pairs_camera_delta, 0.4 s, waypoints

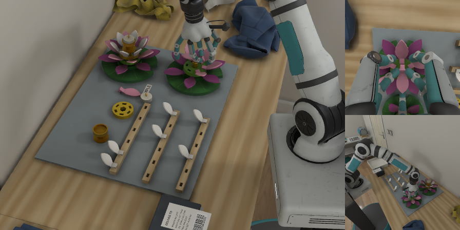R 97 -196 1811, 18 73 66, -92 36 -16, 73, tips 0 -36 146, 35 -12 147, 9 10 146, -49 68 147, -13 -5 147. Base. Camera 1246, 3 -71 -71

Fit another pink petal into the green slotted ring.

position x=+0 y=+9 z=+9 rotation rx=+0.0 ry=-0.3 rz=+0.3 grip=-2 index index_x=+0 index_y=+0 index_z=+0 middle middle_x=-3 middle_y=-2 middle_z=-1 ring ring_x=+0 ring_y=+0 ring_z=-1 little little_x=+3 little_y=+2 little_z=-2 | base forward=+0 left=+0 turn_left=+0.0
